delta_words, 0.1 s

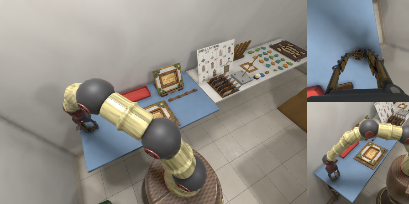R -436 870 394, 1 100 0, -98 1 -20, 63. Base. Camera 899, 0 81 58, 100 -1 0

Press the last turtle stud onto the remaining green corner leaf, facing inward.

R left 1 down 7 tipaway 0 B500500500
